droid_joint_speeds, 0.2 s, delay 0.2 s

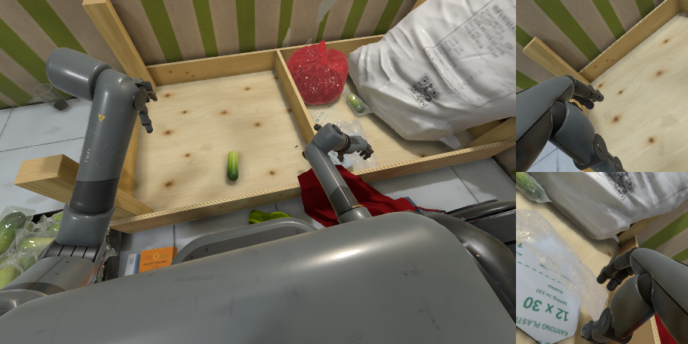R joints -2 13 -4 85 -38 -90 89, 436 -464 102, -13 -25 -96, 10 -96 24, 60, tips 17 8 124, 27 85 125, 6 85 124, -16 85 121. L joints 22 26 -17 117 16 -95 32, 580 196 343, 0 0 -100, -100 0 0, 96, tips 17 13 122, 29 -106 123, 6 -107 125, -18 -107 121. Torso joints 29. Camera 112 -14 764, 45 -10 -89, -22 -97 0

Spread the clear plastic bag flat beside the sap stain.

[-0.10, 0.11, 0.06, -0.06, 0.09, 0.18, 0.04, 0.38, 0.000, 0.000, 0.000, 0.000, 0.000, 0.000, 0.000, 0.000, 0.000, 0.000, 0.000, 0.000, 0.00, 0.00, 0.00, 0.00, 0.00, 0.00, 0.00, 0.00, 0.000, 0.000, 0.000, 0.000, 0.000, 0.000, 0.000, 0.000, 0.000, 0.000, 0.000, 0.000, 0.000]
